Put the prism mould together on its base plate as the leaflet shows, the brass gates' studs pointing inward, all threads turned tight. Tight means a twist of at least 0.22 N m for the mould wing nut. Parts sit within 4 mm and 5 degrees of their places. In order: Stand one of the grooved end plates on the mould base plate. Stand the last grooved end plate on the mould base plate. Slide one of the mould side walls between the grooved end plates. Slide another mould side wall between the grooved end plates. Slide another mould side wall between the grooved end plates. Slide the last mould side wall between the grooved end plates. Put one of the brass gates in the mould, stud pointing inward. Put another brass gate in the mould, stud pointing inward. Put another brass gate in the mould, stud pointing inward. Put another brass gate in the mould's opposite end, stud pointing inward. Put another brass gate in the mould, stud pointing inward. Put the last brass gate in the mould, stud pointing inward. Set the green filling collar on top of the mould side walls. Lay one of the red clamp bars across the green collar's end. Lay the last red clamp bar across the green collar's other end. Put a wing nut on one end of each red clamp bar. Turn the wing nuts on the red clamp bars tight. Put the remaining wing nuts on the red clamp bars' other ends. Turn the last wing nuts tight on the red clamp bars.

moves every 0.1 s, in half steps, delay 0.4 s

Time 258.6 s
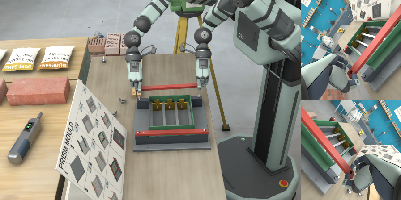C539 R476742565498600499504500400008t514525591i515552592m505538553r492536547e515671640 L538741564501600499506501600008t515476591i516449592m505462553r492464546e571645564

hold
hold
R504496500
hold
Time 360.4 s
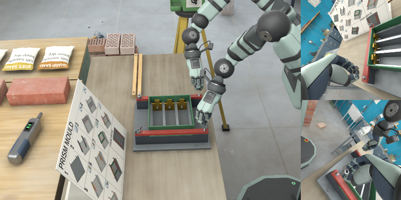C539 R536741564500600500511500401008t513527604i521550605m506546605r492536547e580647608 L537740510501600498563501578009t513473604i520449606m505452605r492464547e582642500

R500528506495500498500 L510534504497500503500
R501532508496500500500t502511497m500501500 L509538505t502490497
R500524504496500502500 L505528502499500503500
R500512500498500501500 L504516498
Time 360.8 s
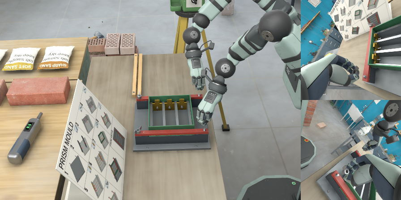C539 R536741564499600500511500401008t513527604i521550605m506546605r492536547e580647608 L537740510501600498563501578009t513473604i520449606m505452605r492464547e582642500

hold
hold
R504498498
L502498499
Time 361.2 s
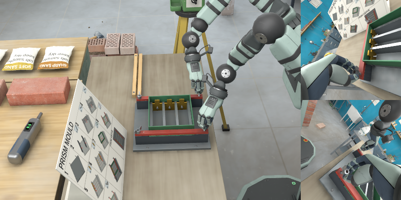C539 R536746565500600497511497401008t513527604i521550605m506546605r492536547e577651610 L538746511499600497563503578010t513473604i520449606m505452605r492464547e580646504

R504498498
R506496498
L503502497
L503506497
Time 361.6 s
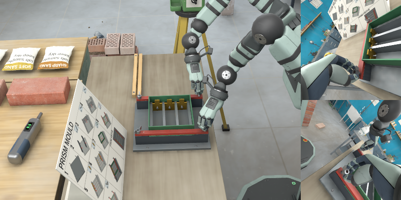C539 R536747565500600497511497401008t512528604i521551605m505547605r492536547e576652610 L539747511498600497563504577010t513473604i520449606m505452605r492464547e579647505

L502508499
L502506499
hold
hold
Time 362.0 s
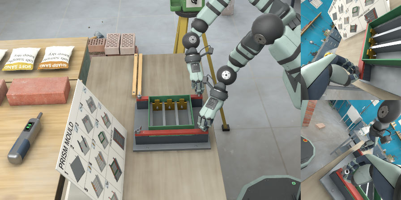C539 R536747565500600497511497401008t512528604i521551605m505547605r492536547e577651610 L538747511498600497563504577010t513473604i520449606m505452605r492464547e579647505

R502500499t503512496i497489496m500498499 L501500502504512498500t501488496i499510496
R502502499503500501500t504516494i497487495m499496498 L497500503507528497500t502484494i499512495m500505498
R502504499t504517494 L497500503506558498500t502483494
R501506497i497486495m500497499 L499498503502586499500
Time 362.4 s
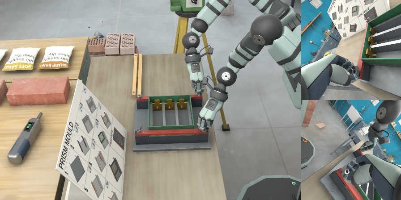C539 R536747565500600497511497401008t512528604i521551605m505547605r492536547e577651610 L538749511498600496563504577009t513473604i520449606m505453605r492464547e578648505

R502508499 L499498503500598500500
R502506499 L499498503501598502500t504483494
L501498502501596502500e506494387
R503500501 L500498500501592502500e517492409
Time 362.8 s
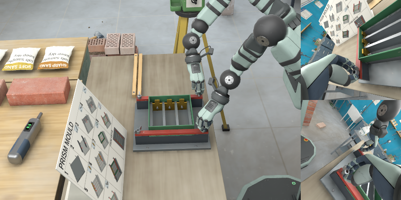C539 R536748565500600498511498401007t512528604i520551605m505545604r492536547e577651610 L538749511500600499583500555008t512472604i521450605m505453605r492464547e579645500

L500496500499590503500e518496432
L500496500499592503500e507512426
L500498500499596503500
R503498501500500500500 L502498499501600502500i496512496m500502499
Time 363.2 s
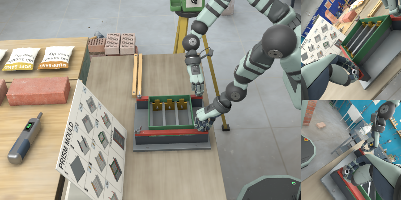C539 R536749565500600498511498401007t513528604i519551606m505545604r492536547e576652609 L538749511501600500599499487008t512472604i521450605m505454605r492464547e580642479

L504498498498604501500
L504500498498604501500
L504500500498604501500t501485494i497516494
L504500500498604501500
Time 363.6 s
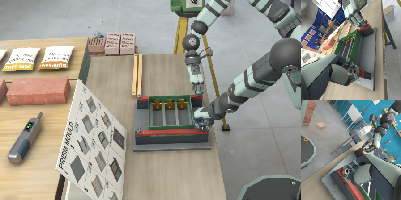C539 R536749565500600498511498401007t513529604i520551606m505546604r492536547e576652609 L538749512500600500568500427007t514472604i522449605m505455604r492464547e582644464

L506502500497606499500
L508502499497606499500t500486495i498515494
Rt502516494i498484494m500498499 L507500497497586499500
L507496495497546499500i497516494
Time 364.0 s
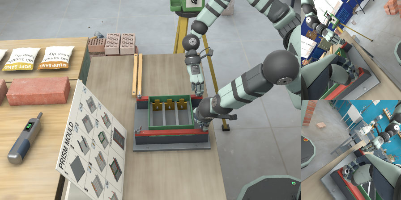C539 R536749565500600497512498401007t513529604i520552606m505546604r492536547e576652610 L537749512499600500500500400007t515470604i520447606m505454605r492464547e578650460

L509492494
hold
hold
R506498500504512500500
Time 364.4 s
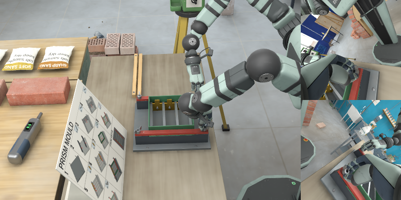C539 R536749565500600497512497401007t513529604i520552606m505546605r492536547e576652610 L537749513499600501439501421007t513470604i521448606m505453605r492464547e570656470

R507498497506528500500
R507498497504558498500
R506498498502586499500
R506498498500602500500 Lt503487495i497517494m500505498
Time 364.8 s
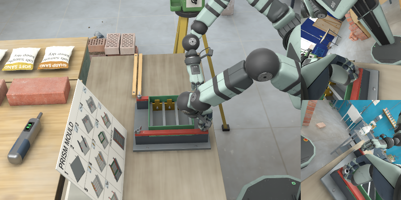C539 R536749565500600498511498401007t513529604i521552606m506546605r492536547e576652610 L537748512499600501437500422007t512470604i520447606m504453605r492464547e570656472

R506498498501604502500t507516494m499495498
R503498497501602502500
R505498496500600500500
R504498494500598500500e503484428
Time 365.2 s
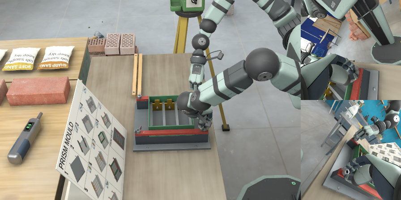C539 R536749565501600500463500407007t509529604i521550606m506547605r492536547e580647611 L537748513499600501437500422007t512470604i520447606m504453605r492464547e570656472

R504500494500594500500e489502442
R504500494500594500500t509518494i497488495m500497499e477516438
R504498494500598500500e481518411
R503500492503600501500
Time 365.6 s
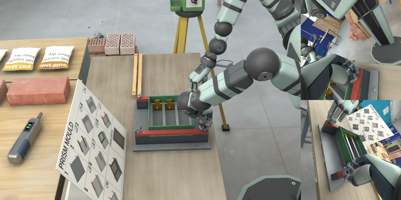C539 R537749565501600500410501456007t509528604i521549605m505546605r492536547e585640601 L537748513499600501437500422007t512471604i520448606m504453606r492464547e570656472

R503500490503602501500
R501500491501604502500
R501500491501604502500t510518493e471546449
R501500491500604500500e459556469
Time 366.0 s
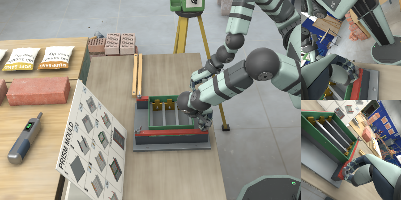C539 R537749566501600499403501525007t509528604i521548605m505546605r492536547e583641587 L537748513499600501437500422007t512471604i520448606m504454605r492464547e570656472

R500500494498604501500e461558473
R499496492500580500500t512518493
R499492492501538502500
R498492494499510503500i496487494m500495498
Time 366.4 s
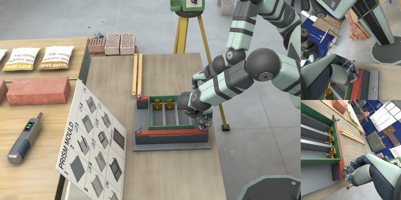C539 R537749566500600501445500584007t509528604i521548605m505547605r492536547e581647570 L537748513499600501437500422007t512471604i520448606m504454606r492464547e569656472

hold
hold
R496498495t508513496i499489496m500497498 L506500493t503490497i498512496m500503499
R496500495501498502500t502504499i500496499m500499500 L506502493497498499500t501497499i500503499m500501499
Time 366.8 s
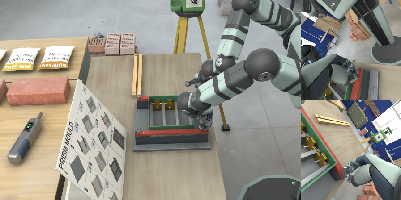C539 R537749565500600500487500599008t510528604i521549606m505547605r492536547e576655566 L537748513499600501437500422007t512471604i520448606m504453606r492464547e569656472

R496488495500484500500t499500500i501500500m500501500 L506490493497484497500t500501500i500499500m500499500
R496474495498470501500t499500500i500501500 L504476494498470496500
R498464496499464503500t500499500m500501500 L505466496499462498500t500501500i499500500m500500499
R503464497500456500500i500501500m500500499 L506464498499456498500t500502500m500501499
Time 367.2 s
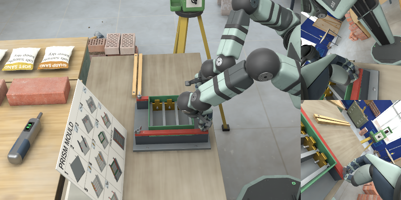C539 R538749565500600500488500599008t511528604i520550606m505547605r492536547e575655567 L537748513499600501437500422008t512471604i520448606m504453606r492464547e569656472

R503478501500430500500t501496500i500504500m500506500r500499503 L504474500499430498500t500504500i500497500m500498499
R502492504500404500500t501494500i500506500m500508500r500499504 L502490504499402498500t500506500i500495499m500493499r500501503e544474450
R503498503500390500500t501496500r500499504 L502496504500390500500i500497499m501492500r500502505
R503498501498388501500i500502500r500499505 L503496503500390500500m501495500r500502506
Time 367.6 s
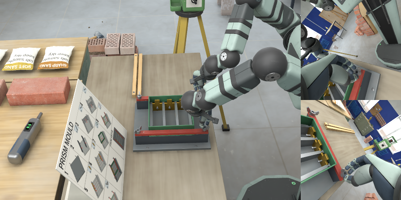C539 R537744564500600500467500594011t511527604i520551606m505549606r492536547e578650568 L538744511500600500455500411011t512472604i520446606m504450606r492464547e573652468

R501498502498392501500m501501500r500499504e503488620 L501496502500392500500t501501501r500501505
R500498504500400500500r500499503e504500626 L500496504502400499500r500500504
R499498507500404500500t501500501r500500502e511506621 L500498504502404499500
R500498504500404500500e519504598 L502498504502404499500e504474563
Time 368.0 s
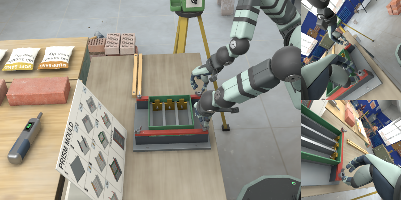C539 R537742564500600501413500550022t512522604i520557606m505556606r492535551e584641578 L538742511500600500524500403021t512477604i519443605m504444605r492465550e582646459

R501498502500404500500e517510578 L504498505500404500500i500501500e491490562
R500496500500402500500 L504500505502404499500e476504568
R500496500498400501500 L503500503502402499500e467512583
R501500502500394500500 L502500504501396497500e474512606
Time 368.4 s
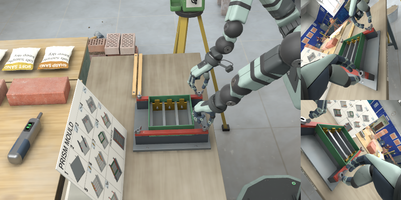C539 R537742565500600500401500488022t512522604i520556606m506556606r492534555e586640603 L538742511501600500578499437022t513478605i519443605m505444605r492466555e588639464

R501500502500388500500 L502502504499388498500
R501500502500388500500 L503502501499386498500
R502500499500396500500 L504504500499394498500
R503512497500442500500 L504516498500436500500
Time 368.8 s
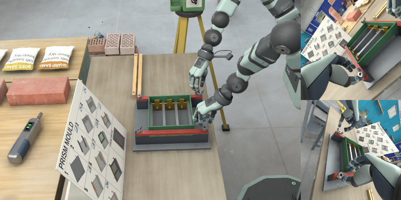C539 R537742564500600500440500420022t513522605i520556606m506556606r492534555e588644619 L538742512501600500599499512022t513478605i519444605m505444605r492466555e584639478

R504526494500490500500t500501500i500499500m500499500 L503528497t500499500i500501500m501501500
R505532496500518500500 L505532496500502500500
R504530500500524500500t500503500i500497500m500497500 L504528500500510500500t500497500i500501500
R503518501500530500500t500507500i500494500m500494500 L504518500500522500500t500494500i500504500m500504500
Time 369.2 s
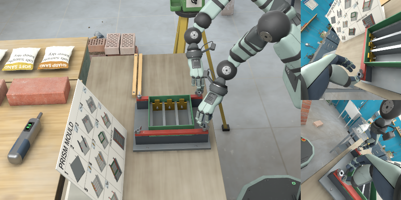C539 R536742565500600500512500401022t513522605i520556606m506556606r492534555e581650618 L538742512500600500563500578022t513478605i519444605m505444605r492466555e582643500

R502506499500538500500i500494500 L502506499500534500500i500505500m500505500
R503498497500540500500t500506500m500494500 L501500497501540502500t500494500i500505500m500505500
R503498497500544500500t501506498i499496499m499498499 L501498497501544502500t500498500i500502500m500501500
R501500497502566499500t502513495i498494497m499496497r500500497 L501498497500568500500t500492497i500503499m500503498e499488440
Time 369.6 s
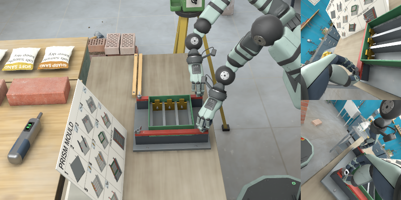C539 R537749565500600500500500400018t513524605i520554606m506555606r492534555e578653618 L538749512500600500564500577019t513476605i519445605m506445605r492466555e578647503

R502500499502588499500t503515494m499495496 L501498497500590500500t501485494i499506497m499506497r500500497
R501498497501596502500i499494498 L501498497501600502500t501480492i499509497m499509496e501490387
R500498496501592502500t503516494i499492497m500494497r500500498 L500496496501596502500e513488400
R498498496500590500500r500500498e495472429 L498496494499592503500i499509497r500500498e521488418
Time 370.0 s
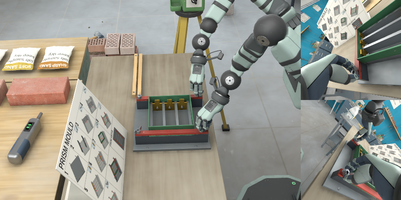C539 R537749565500600500469500405012t511526605i520551606m505551606r492534555e581652620 L538749512500600500585500553013t513473605i520448606m506447606r492466555e579645499

R498498496498588501500t504518493i498492497m500493497r500500498 L496496495499590503500r500500498e518494434
R501498497501588502500t505518493i498493498r500500498e485488405 L496496495499590503500t500482493r500500498e507510432
R500498496501592502500r500500498e473508414 L496496495499594503500
R498498496500596500500r500501498e474516405 L496496495501600502500m500506498r500500498
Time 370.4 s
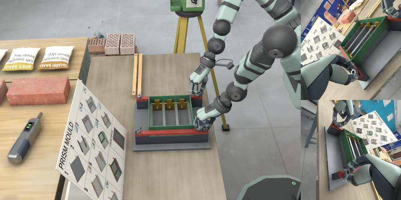C539 R537750565501600500416501446010t511528604i520550605m505550605r492534552e583646615 L539749512501600500599499485010t514471604i520449605m505449605r492466552e580642479

R498500496500600500500 L498498496498604501500
R500500496500602500500 L498498496498608501500
R501500497500606500500t506519493r500501498 L499498498498610501500t498483493i498510496r500499498
R499500498500606500500 L500500500498610501500
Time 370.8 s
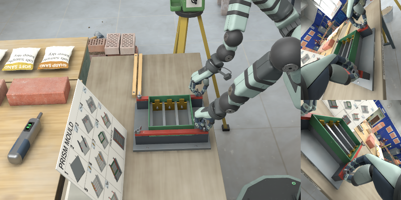C539 R537750565500600500400500509010t511528604i520550605m505550605r492534549e580644597 L538749512500600500567499426009t515471604i520449605m505450604r492466550e582644465

R501500497502604499500 L502500499498610501500
R501500497500598500500t505513496i499495498m500495498 L502500499497602499500t498489496i498508498m500505498
R501500497499568498500t501504499i500498499m500498499r500500501 L504500498497570499500t500497499i500502499m500502499
R501496497499532498500t500499500i500501500m500500499 L504496498497532499500t501501500i500499500m500501500r500500501
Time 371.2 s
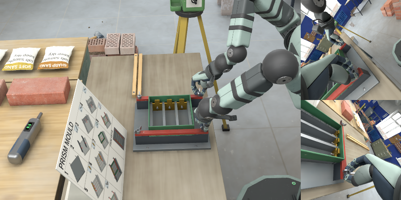C539 R537749565500600500433500574010t510528604i520550605m505550605r492536547e578648577 L538749512499600500496500400009t515470604i520447605m505450605r492465548e577650461

R503484497500496500500m500501500 L504484498497496499500m500499500
R503472497500474500500t501499500i500501500 L504472498497474499500t500501500i500499500
R504464498499464498500t501499500i500501500 L506462498499464498500t500501500m500499499
R504468500499456498500t501496500i500504500m500503500r500499501 L504464500500456500500t500504500i500497500m500497500
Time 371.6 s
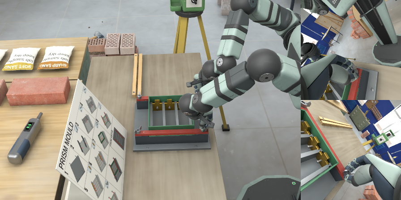C539 R537749565500600500482500598011t510528604i520550605m506551605r492536547e575655568 L538749512499600501442500419010t514470604i520447605m504449605r492465547e570656471

R502480504500432500500t501496500i500505500m500504500r500499504 L501478502500430500500t500505500m500496500r500501502
R502492504500408500500t502497500r500499504 L499492503501406497500t499505500i500498500m501497500r500501504
R503498503498398501500r500499505 L503498501501398497500r500501505
R503498503498394501500r500499504 L503498501500396500500t498502500r500501505
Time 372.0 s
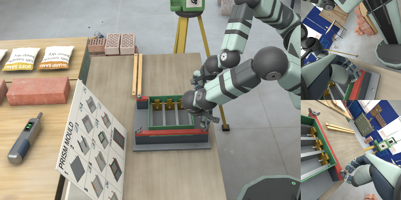C539 R537744564500600500466500594014t510526604i520552605m506552605r492536548e578651570 L538743511500600500456500410013t515472604i520445605m504447605r492465548e573652468

R502498504498398501500 L502496504500398500500i499501500
R500498504500398500500r500500502 L500496504500398500500r500500502
R500500504500400500500e518500612 L500498504500400500500
R500500504500400500500e528496584 L502498506503400501500e512470571
